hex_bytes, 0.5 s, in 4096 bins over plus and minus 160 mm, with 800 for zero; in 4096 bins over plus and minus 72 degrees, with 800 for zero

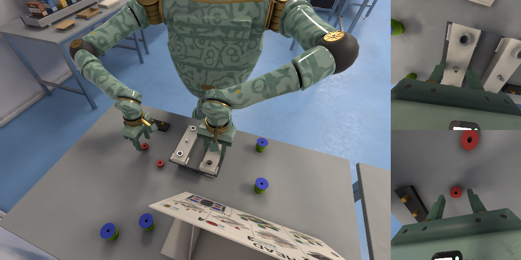R -221 616 472, -1 100 -1, -37 -1 -93, 53. L 53 565 392, 1 100 -1, -93 1 37, 47. Base. Camera 655, -2 76 65, 100 3 0

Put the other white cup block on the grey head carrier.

8057FB8FB80C8077FFA46800800800800800800B6B800800800
